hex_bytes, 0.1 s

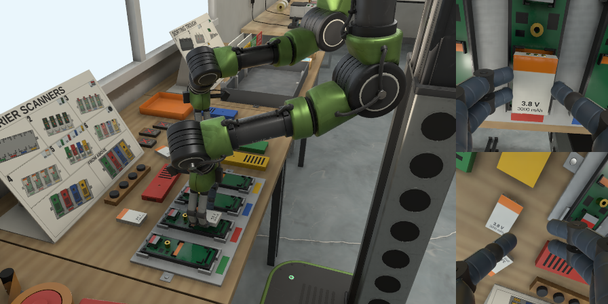R -80 516 966, 0 100 0, 26 0 -97, 30, tips 0 -24 145, 12 23 146, -12 23 146. L -52 571 669, 0 100 0, 32 0 95, 36, tips 0 27 145, 12 -26 146, -12 -26 146. Base. Camera 623, 0 52 86, 100 0 0

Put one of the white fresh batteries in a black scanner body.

800800800800800800C2980080080080080080080080080080180081F8097F5801D41800800800800800800800800800800800800
